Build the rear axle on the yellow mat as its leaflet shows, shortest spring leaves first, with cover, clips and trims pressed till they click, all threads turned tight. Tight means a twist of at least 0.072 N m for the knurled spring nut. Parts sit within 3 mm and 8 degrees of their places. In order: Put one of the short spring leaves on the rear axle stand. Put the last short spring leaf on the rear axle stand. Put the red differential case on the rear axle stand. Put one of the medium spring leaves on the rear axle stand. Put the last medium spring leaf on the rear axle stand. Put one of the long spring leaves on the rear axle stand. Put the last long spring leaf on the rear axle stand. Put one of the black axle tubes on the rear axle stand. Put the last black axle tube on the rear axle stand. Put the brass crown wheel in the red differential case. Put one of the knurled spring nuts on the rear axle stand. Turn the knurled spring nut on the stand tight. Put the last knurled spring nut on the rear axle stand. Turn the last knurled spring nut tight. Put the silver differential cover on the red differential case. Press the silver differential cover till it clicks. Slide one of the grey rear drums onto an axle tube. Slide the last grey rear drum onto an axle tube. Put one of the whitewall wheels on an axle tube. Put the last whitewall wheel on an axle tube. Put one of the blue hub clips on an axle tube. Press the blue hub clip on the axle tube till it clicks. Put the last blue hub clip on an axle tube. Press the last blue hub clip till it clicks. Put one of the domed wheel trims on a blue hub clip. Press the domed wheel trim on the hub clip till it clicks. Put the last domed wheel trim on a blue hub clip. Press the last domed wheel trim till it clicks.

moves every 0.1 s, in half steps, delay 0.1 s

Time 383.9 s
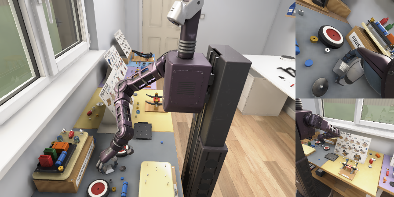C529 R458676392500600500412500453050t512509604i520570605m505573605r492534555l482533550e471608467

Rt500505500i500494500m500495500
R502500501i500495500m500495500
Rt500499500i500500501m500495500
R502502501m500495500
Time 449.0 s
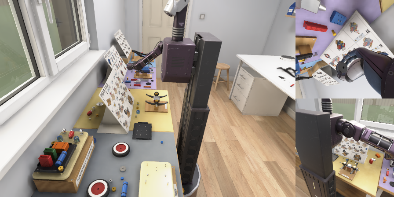C529 R465641654501500600413550501029t512519604i520560605m505560605r492536547l482535543e535584612

hold
B499503500
B496509500
B493516500
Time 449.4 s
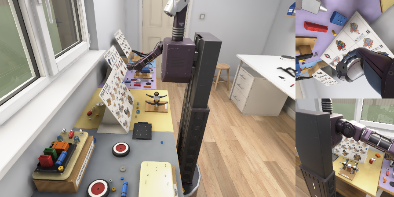C529 R465642653501500600414550501029t512519604i520560605m505560605r492536547l482535543e535584610

B491523500
B489529500
B486535500
B484540500
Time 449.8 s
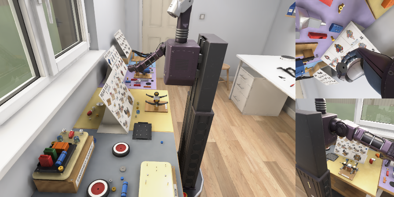C529 R470641640501500600414550501029t512519604i520560605m505560605r492536547l482535543e540584598

B482545499
B480550499
B478555500
B476558500
